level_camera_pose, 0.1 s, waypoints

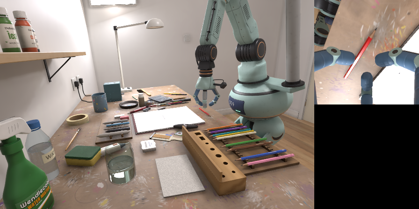R 216 286 813, 0 100 0, -98 0 -20, 31, tips 0 -27 133, 19 11 133, -18 11 133. Base. Camera 328, -2 30 95, 100 7 0
R554572453500600500402500480031t500500500i500500500m500500500 B500500500

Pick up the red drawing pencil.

R554571453500600500402500480027t500503499i499499500m501500500
